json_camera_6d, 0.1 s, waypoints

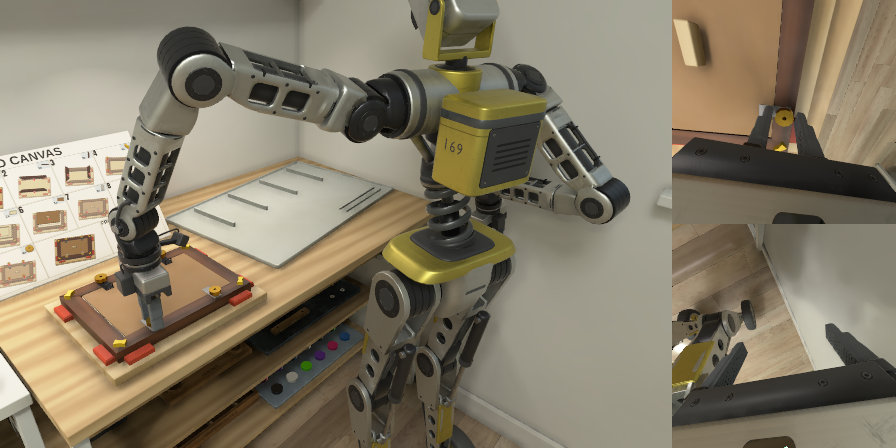R 434 59 1336, 14 83 54, 77 -43 46, 110. L -344 176 869, -3 89 46, 68 36 -64, 31. Base. Camera 637, 4 -89 -46
{"right": {"position": [0.434, 0.059, 1.336], "rotation": [-0.616, -0.351, 0.705, 0.775, -0.432, 0.462], "gripper": 0.110}, "left": {"position": [-0.344, 0.176, 0.869], "rotation": [0.734, -0.291, 0.614, 0.678, 0.360, -0.641], "gripper": 0.031}, "base": [0.000, 0.000, 0.000]}

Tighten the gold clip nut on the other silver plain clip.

{"right": {"position": [0.434, 0.059, 1.336], "rotation": [-0.617, -0.352, 0.704, 0.774, -0.433, 0.462], "gripper": 0.110}, "left": {"position": [-0.344, 0.177, 0.870], "rotation": [0.117, -0.455, 0.883, 0.992, 0.085, -0.088], "gripper": 0.032}, "base": [0.000, 0.000, 0.000]}
